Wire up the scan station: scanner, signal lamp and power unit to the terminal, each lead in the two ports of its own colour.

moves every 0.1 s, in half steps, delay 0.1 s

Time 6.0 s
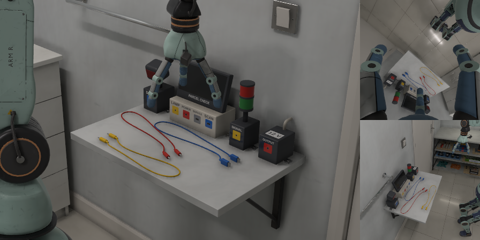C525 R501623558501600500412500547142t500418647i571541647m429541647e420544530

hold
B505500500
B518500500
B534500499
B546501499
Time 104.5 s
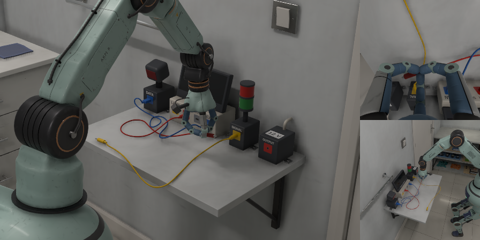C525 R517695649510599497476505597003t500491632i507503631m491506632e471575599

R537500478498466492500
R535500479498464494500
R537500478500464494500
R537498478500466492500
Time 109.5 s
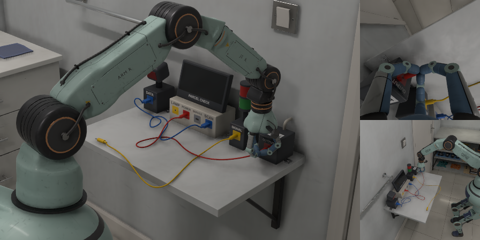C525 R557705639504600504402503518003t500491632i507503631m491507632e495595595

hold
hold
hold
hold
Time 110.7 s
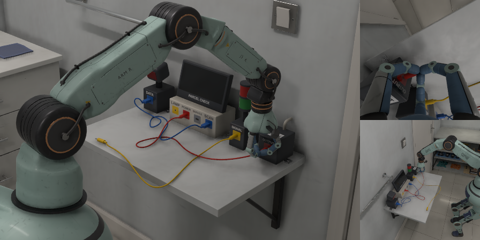C525 R557705639504600504402503518002t500491632i507504631m492507632e495595595

R507500508508502493500i496498498
R507500508508502493500t500503498
R509498510508500493500i495498497m506495496
R510498512508500493500t500504497i495497496m507494495
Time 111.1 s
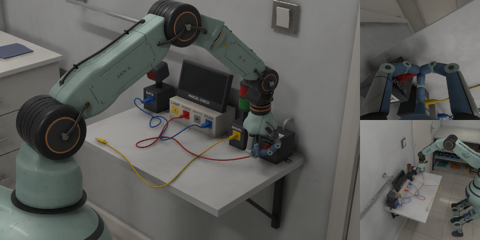C525 R557705639508599509402506519002t500492632i507504632m492507632e494593594

R510498512508502491500t500504497i494496496m507493495
R512498513508502491500t500505496i493496495m508493494
R513498515508500491500
R513498515508500491500t500506496i492495494m509492493
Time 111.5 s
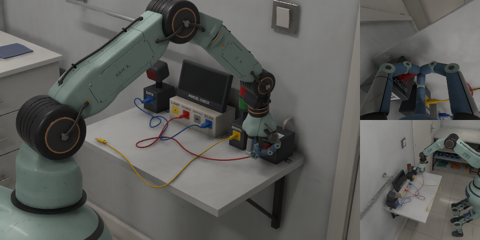C525 R559705640513598515403510521002t500492632i507504631m492507632e493591593

R510498512506500494500
Rt500507495i490494493m511491492
hold
Rt500508494i489493492m512490491
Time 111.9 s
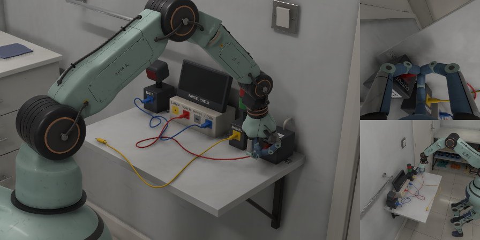C525 R559705640516597518403512521002t500493632i507505631m492508632e493590592

Ri488493491m513490490
R510500513
R512500517t500509493i487492490m514489489
R514500519t500509492i486491489m515488488
hold
R510500512t500510492i485490488m516488487
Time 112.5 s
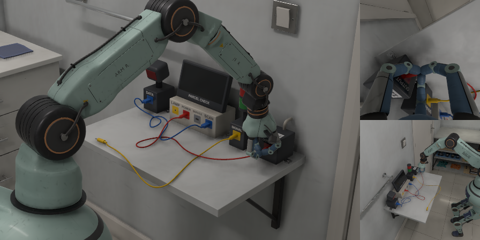C525 R559705640516597517403512521001t500493632i507505631m492508632e493590593

R503500503t500511491i484490487m517487486
R497500497500500500500
R494500494t500512490i484490486m518487484
R494500494t500509492i487493489m515490487
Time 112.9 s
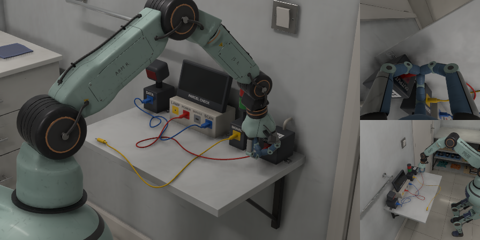C525 R558705640516597518403512521000t500493632i506503631m491506633e492589592

Rt500500497i497499496m506496494
R496500495t500492500i507505500m496502499
Rt500490501i510507502m493504500
Rt500490501i511508503m493504500
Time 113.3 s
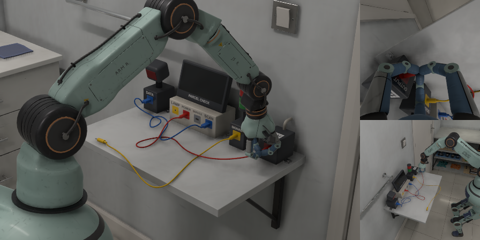C525 R558705639516597518403512521010t500486632i510506631m488507632e492588592

Rt500495501i506504502
Rt500499500i502501500m499501500
hold
hold
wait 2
